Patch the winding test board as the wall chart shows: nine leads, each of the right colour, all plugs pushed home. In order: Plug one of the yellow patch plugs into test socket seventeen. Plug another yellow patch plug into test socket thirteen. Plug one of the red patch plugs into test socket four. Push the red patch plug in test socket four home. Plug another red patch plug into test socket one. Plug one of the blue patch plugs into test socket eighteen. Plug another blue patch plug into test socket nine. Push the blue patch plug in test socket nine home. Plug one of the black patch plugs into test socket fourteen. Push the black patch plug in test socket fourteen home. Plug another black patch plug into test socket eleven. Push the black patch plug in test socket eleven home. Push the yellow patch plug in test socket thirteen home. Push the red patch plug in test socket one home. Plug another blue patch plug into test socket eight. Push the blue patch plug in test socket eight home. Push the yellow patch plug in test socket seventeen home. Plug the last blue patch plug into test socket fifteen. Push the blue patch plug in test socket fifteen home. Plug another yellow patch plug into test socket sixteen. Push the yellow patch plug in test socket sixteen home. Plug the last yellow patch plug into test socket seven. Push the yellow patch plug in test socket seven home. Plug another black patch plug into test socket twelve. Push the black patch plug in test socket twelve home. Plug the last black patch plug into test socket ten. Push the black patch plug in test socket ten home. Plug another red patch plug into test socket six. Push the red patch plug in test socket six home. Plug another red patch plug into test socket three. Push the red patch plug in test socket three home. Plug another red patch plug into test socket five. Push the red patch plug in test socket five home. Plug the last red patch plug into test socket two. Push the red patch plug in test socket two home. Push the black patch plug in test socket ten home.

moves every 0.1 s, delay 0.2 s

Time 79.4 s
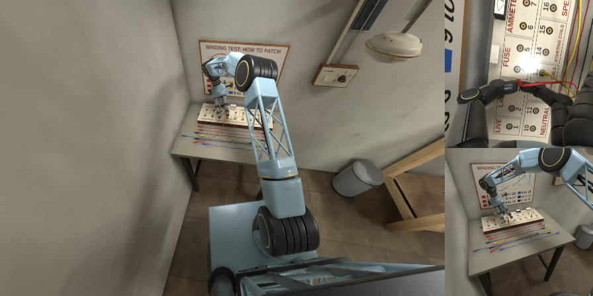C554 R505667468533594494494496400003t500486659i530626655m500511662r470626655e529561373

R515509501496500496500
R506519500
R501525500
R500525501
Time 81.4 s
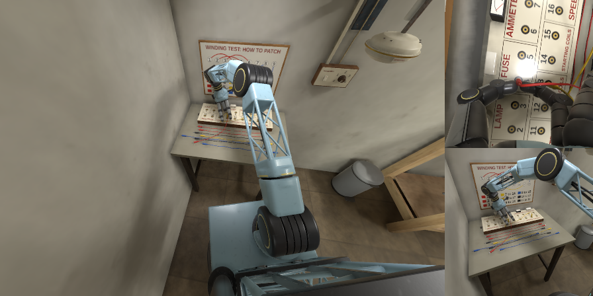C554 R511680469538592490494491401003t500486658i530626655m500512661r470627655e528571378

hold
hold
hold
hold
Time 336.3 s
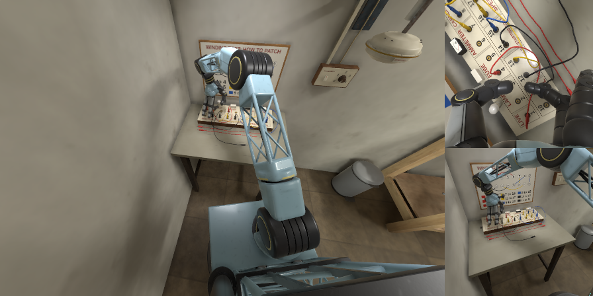C554 R498652459532595494429520433020t500477658i530619662m500520660r470625657e523552366

R520470481508528504500i500503497
R522493465503538506500i500503497
R522505459502543507500i500503497
R523505457502544507500i500503497
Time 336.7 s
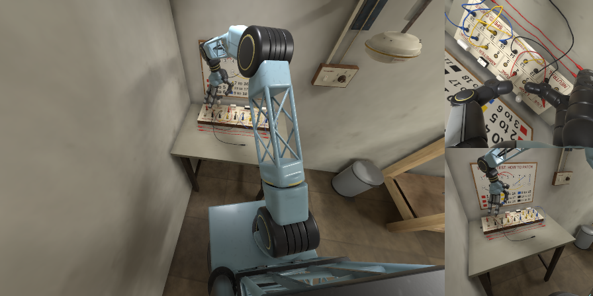C554 R506642452525597493408521466020t500477658i530617663m500520660r470625657e530536355

R523505456503544507500i500504496
R522506457503544507500
R522505457504544506500i500506495
R522505456505544505500
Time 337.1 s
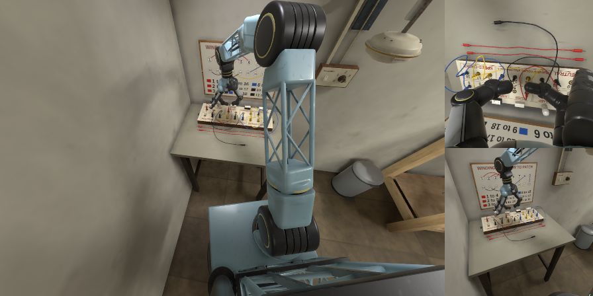C554 R515644433508599488406512532020t500477658i530615665m500520660r470625657e538522342

R523505456506544503500
R524505456506544502500i500505496
R523505456507544501500i500505496
R522509457507543500500i500505496
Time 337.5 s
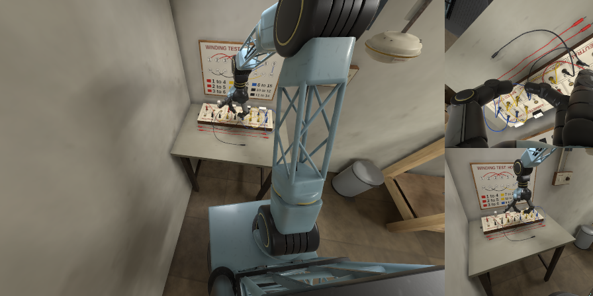C554 R525647414498600496446502584020t500477658i530619662m500520660r470625657e541510323

R519525462506538499500i500504496
R516543469504532498500
R510552481502520498500
R504550492501508499500
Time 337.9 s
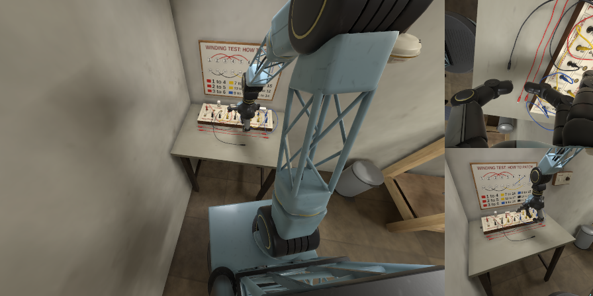C554 R533657398500600507502493600020t500477658i530623658m500520660r470625657e539505313

R502539498
R501526500
R500513499
hold
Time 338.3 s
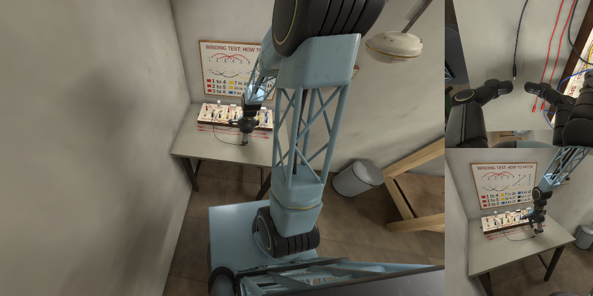C554 R535675396501600508510492599020t500477658i530624657m500520660r470625657e537510324

hold
hold
R500510499m500499500
R501522498500499500500t500502499i500498502m500496498r500498502
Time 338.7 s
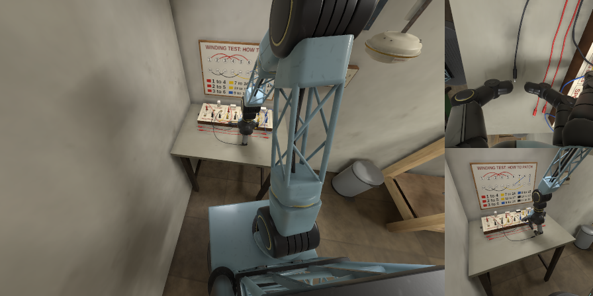C554 R535676396501600508509492599020t500477658i530624657m500520660r470625657e537511325

R501531499500498500500t500501500i500501500m500499500r500499500
R501533499500498500500t500502500i500500501m500498500
R501529499t500503499i500496504m500495498r500497502
R500521499t500500501i500500499m500500501r500503497
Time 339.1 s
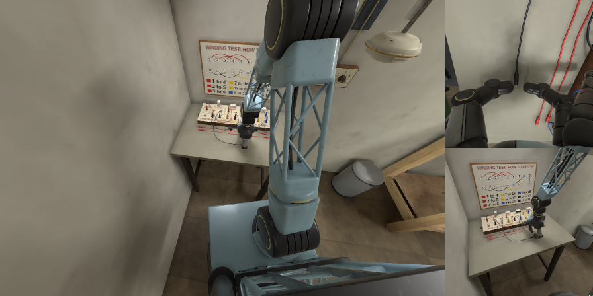C554 R535687395501600507507493599017t500478657i530625657m500518659r470621660e536517334

R500511499t500500501i500502499r500503497
Rr500507494
hold
Rt500497505m500503501
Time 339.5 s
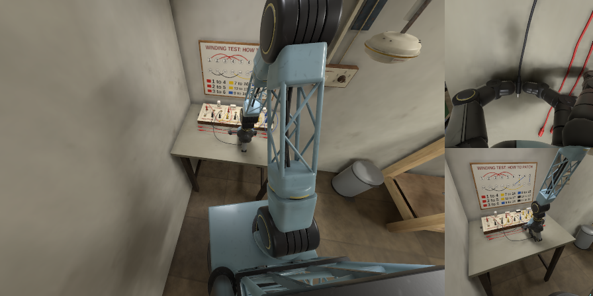C554 R535692395501600507507493600012t500481654i530624657m500516659r470620661e536519338

Rm500500501
R500505501t500501504m500497502
R500504501m500497501
Rt500502503m500496501
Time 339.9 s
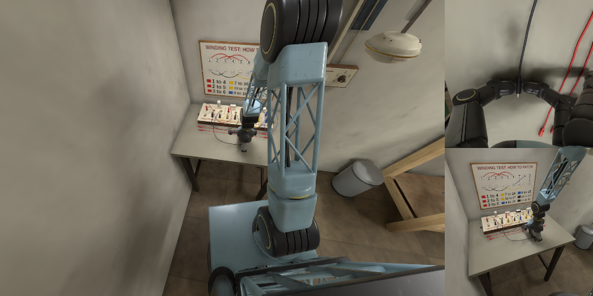C554 R535692395501600507507493600011t500482655i530624657m500516660r470624658e536519338

Rt500502502m500495500
Rt500502502
Rt500500501i500499501m500496498
Ri500496503r500499501
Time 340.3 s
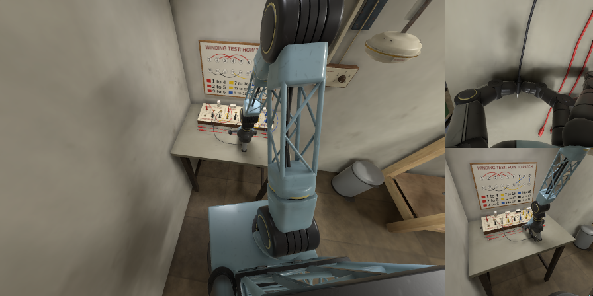C554 R535691395501600507507493600006t500484656i530624657m500513660r470624658e536519337

R500503501t500501501i500495505m500496498r500498502
R500494501i500495504r500497502
R500482501500499500500i500496504r500497502
R500465500499496500500t500502500i500497502
R500452500498493500500t500503499i500497502m500496499r500496503
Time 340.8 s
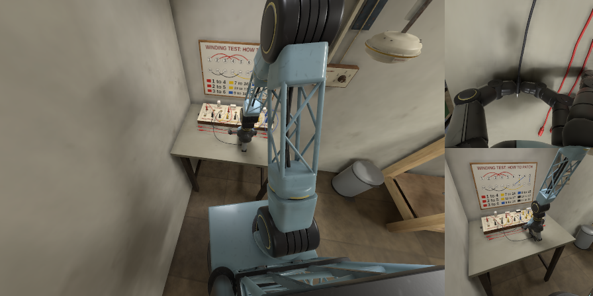C554 R535688395501600507506493600004t500483657i530619662m500511659r470620661e536517334

R500446500496492500500i500500499r500495504
R498446501496490500500t500504498i500504497m500495498r500495504
R484451507498483500500t500505497i500506496m500493497r500496503
R467459514501475500500t500506497i500504497r500497502
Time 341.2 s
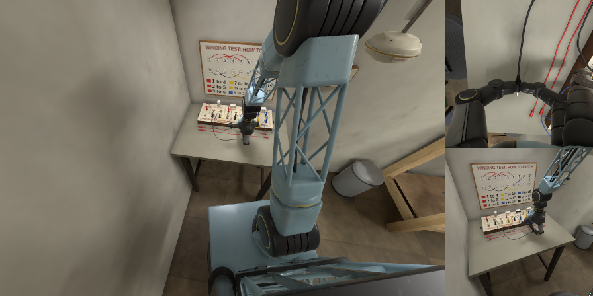C554 R535669395500600504496496600004t500484657i530613667m500511659r470616664e540508319

R450474522505468501500i500501499m500492496r500497502
R438488526507463504500t500507497i500499500m500491496r500497502
R433495528508461506500t500507496i500499501m500490495r500497502
R435497528506461509500t500508496i500496503m500489494r500497502
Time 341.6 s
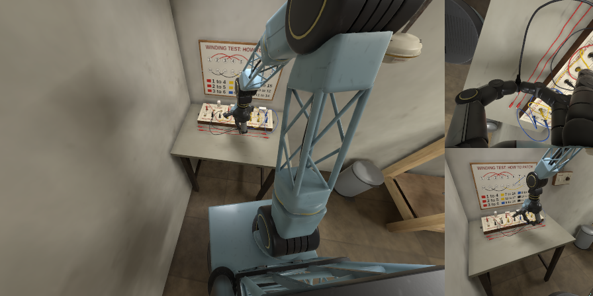C554 R515654404495599509451490586004t500484657i530617664m500511660r470612666e539506316

R447501523501467512500t500508495i500494504m500487493r500497502
R460506518495473514500t500509495i500497502r500497502
R466509516492476516500i500497502m500486493r500497502e516528545
R467510515490477516500t500510494i500496502m500485492r500497502e504532546
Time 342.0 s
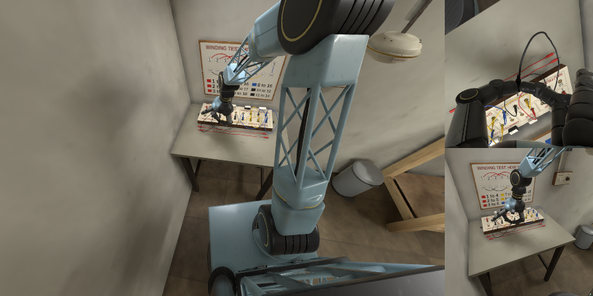C554 R493654412479598506420480556004t500485657i530612667m500511660r470610668e544513329

R467511514488477514500e493537548
R469512514487477513500t500511493i500495503m500484490r500497502e485542549
R474518516488480511500i500495503r500497502e476546547
R480529520490485507500e469549543
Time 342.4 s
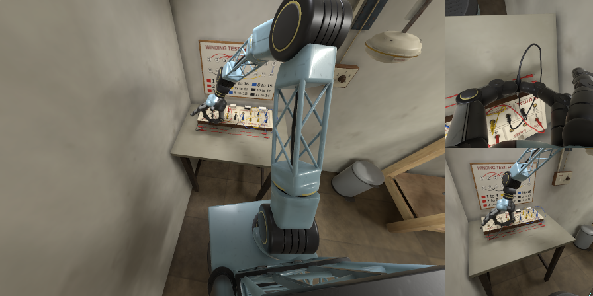C554 R478658418462591480410469529003t500485658i530608669m500511661r470607670e541528349

R486537522492489503500t500512492i500496502m500482489r500497502e467550538
R495541522495494499500e475545531
R501541520498498497500t500513491i500497502m500481488r500498501e486538524
R503533516e493528517
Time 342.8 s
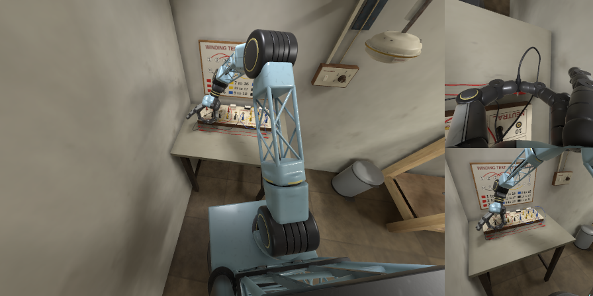C554 R471671426462583460408465514003t500485658i530603672m500511661r470603672e529549365

R502523511501501498500t500514491i500496502m500479487r500498501
R501511506r500497501
hold
Rt500515489i500497501m500477485r500496501
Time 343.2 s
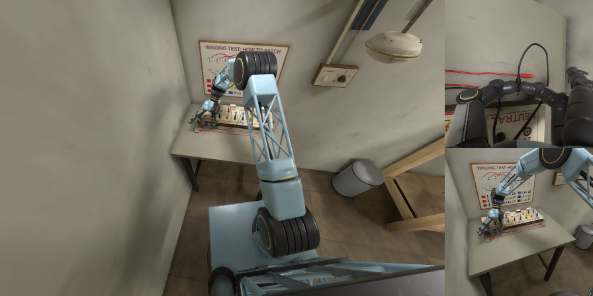C554 R471683432465584459406468514003t500485658i530599674m500511661r470601673e526558371

Rr500496502
hold
hold
hold
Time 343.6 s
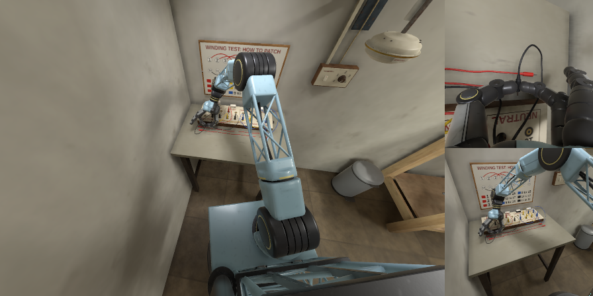C554 R472684433465585459406468514003t500485658i530596675m500511661r470596675e526558371

hold
Ri500499501
Ri500510495r500513493
Ri500514492r500514492
Ri500514492r500514492
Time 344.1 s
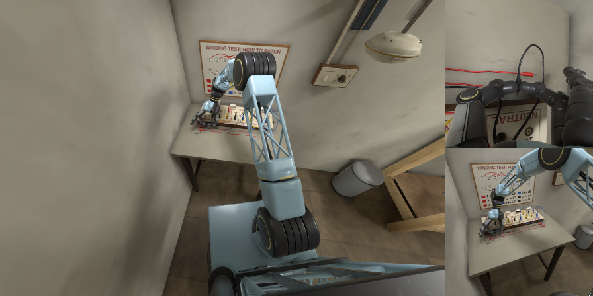C554 R472684433465585459406468514003t500485658i530596676m500511661r470595676e526558371

Ri500513491r500513491
Ri500513491r500513491
Ri500512491r500513490
Rr500509493
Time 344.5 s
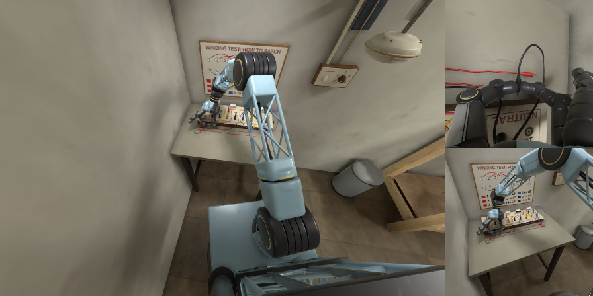C554 R472684433465585459406468514003t500485658i530615664m500511661r470616664e526558371

Ri500506495r500506494
hold
hold
R501500506
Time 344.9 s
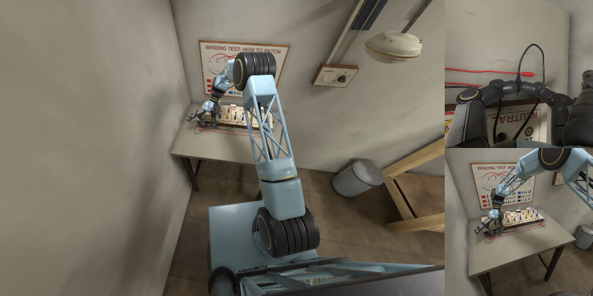C554 R472684432465585459406468514003t500485658i530624657m500511661r470625656e526558371

R502499513
R504496514502501501500
R505493510505502503500
R505492508508503503500
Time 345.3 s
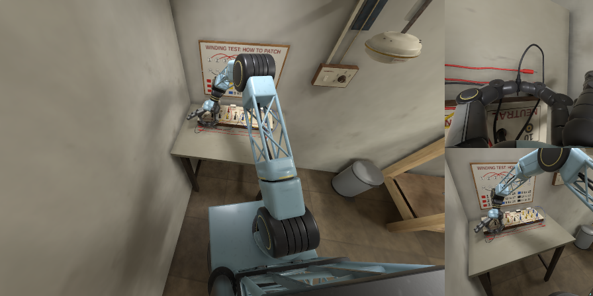C554 R472683436465585460406468514003t500485658i530625657m500511661r470626655e527560372

R504493509510503503500
R503495507512504501500
R503496506514505500500
R502497504515506499500
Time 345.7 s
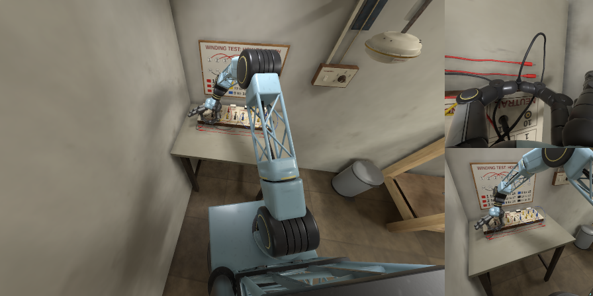C554 R473681439460587471408463514003t500485658i530625657m500511661r470626655e530552368

R502497503515506498500
R502497503514505498500
R502497503512504499500
R501498502507502499500
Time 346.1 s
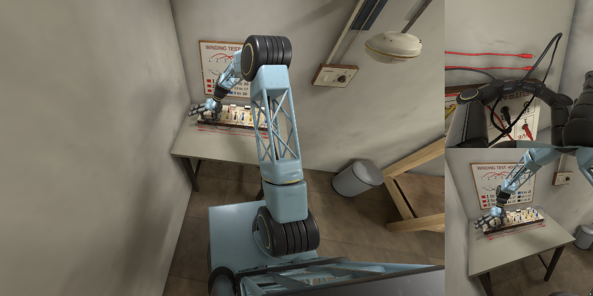C554 R474680441461592496409462514003t500485657i530625657m500512662r470626655e531541360

hold
hold
hold
R502492494501501499500
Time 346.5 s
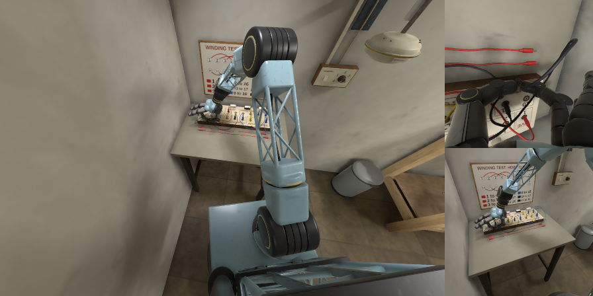C554 R474679442461592502409461513003t500485657i530625657m500512662r470626655e531539358

R502482489501499499500
R498469487500491501500
R494462489497481502500
R489463497494473502500e514508509
